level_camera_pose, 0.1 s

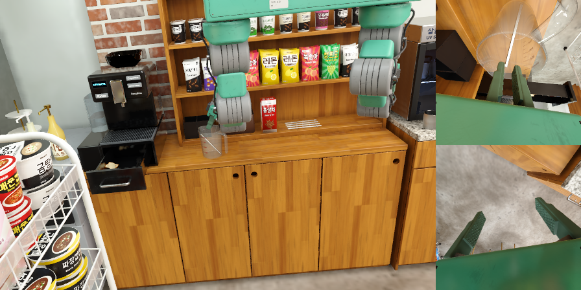R 657 462 1377, 0 100 1, 77 -1 64, 104. L -103 608 1591, -41 90 12, -27 1 -96, 17. Base. Camera 719, -4 40 91, 100 9 0
R664616594500600501577499564104 L474652648459590512473501404017 B500500500

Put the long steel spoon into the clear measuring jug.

L470647645454587517480508402017
